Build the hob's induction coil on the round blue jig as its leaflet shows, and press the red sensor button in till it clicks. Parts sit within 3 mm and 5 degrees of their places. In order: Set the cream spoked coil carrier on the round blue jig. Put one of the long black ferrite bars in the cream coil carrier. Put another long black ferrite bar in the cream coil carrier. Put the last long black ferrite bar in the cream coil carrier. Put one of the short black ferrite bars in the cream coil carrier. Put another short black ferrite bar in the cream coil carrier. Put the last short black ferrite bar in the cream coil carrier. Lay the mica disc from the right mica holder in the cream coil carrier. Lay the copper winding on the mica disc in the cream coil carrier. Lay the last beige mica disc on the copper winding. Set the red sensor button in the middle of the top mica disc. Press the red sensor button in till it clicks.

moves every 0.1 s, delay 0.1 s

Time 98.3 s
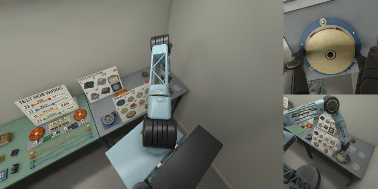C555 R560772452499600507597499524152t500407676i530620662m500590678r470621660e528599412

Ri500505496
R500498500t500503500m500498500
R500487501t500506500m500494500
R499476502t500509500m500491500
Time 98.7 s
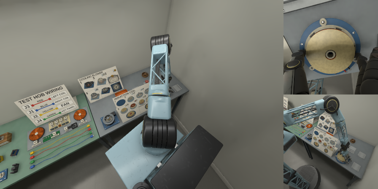C555 R560772452499600507597499524152t500409676i530623658m500589678r470624657e528598411

R497474510t500510500m500490500
R494479518500501500500t500511500m500490500
R493488525t500509500m500490500
R492496528500501500500t500507500m500490500
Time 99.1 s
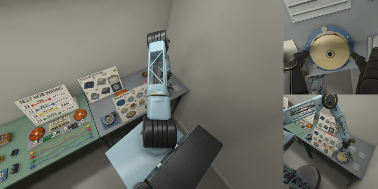C555 R558762457499600508597499523132t500421676i530623659m500576678r470624657e523592410

R491501528501502500500t500506500m500489500
R489502527502503500500t500506500m500489500
R486501525503503499500t500507500m500489500
R483501523503504499500t500508500m500489500
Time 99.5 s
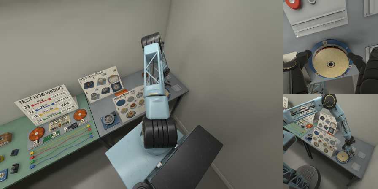C555 R554762469499600509598499520112t500428676i530623659m500563678r470624657e515597412

R481502521504506499500t500508500m500488500
R479501520505508499500t500508500m500488500
R477501518506508499500t500509499m500488495
R476501516506509498500t500509499m500489490
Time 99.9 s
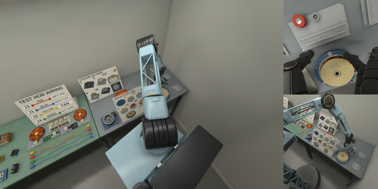C555 R545762478502599514599497510090t500436676i530623659m500550678r470624657e507601412

R475501515506509498500t500509500m500489486e472506498
R475501516506509499500t500509500m500491486
R476502516506509499500t500510499m500496493
R477501516506509498500t500510494m500497496
